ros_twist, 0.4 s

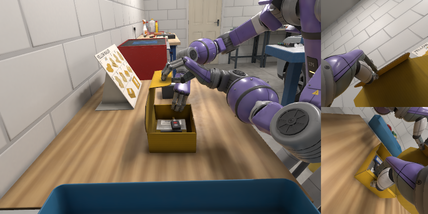R 455 -133 857, 27 0 -96, 2 100 0, 3, tips 15 39 124, 21 57 125, 4 57 125, -12 58 121. L 504 1 1024, 92 -3 -40, -40 1 -92, 0, tips 15 -39 123, 21 -51 124, 1 -53 124, -13 -52 122. Base. Camera 491 672 1210, 5 -92 -39, -100 -3 -4

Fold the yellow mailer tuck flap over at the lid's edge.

right_twist: {linear: {x: -0.001, y: 0.004, z: -0.001}, angular: {x: 0.00, y: 0.00, z: 0.00}}
right_gripper: {position: 0.000}
right_thumb: {thumb_x: 0.000, thumb_y: 0.000, thumb_z: 0.000}
right_index: {index_x: 0.000, index_y: 0.000, index_z: 0.000}
right_middle: {middle_x: 0.000, middle_y: 0.000, middle_z: 0.000}
right_ring: {ring_x: 0.000, ring_y: 0.000, ring_z: 0.000}
left_twist: {linear: {x: 0.009, y: 0.000, z: -0.006}, angular: {x: 0.00, y: 0.00, z: 0.00}}
left_gripper: {position: 0.000}
left_thumb: {thumb_x: 0.000, thumb_y: 0.000, thumb_z: 0.000}
left_index: {index_x: 0.000, index_y: 0.000, index_z: 0.000}
left_middle: {middle_x: 0.000, middle_y: 0.000, middle_z: 0.000}
left_ring: {ring_x: 0.000, ring_y: 0.000, ring_z: 0.000}
cmd_vel: {linear: {x: 0.000, y: 0.000}, angular: {z: 0.000}}
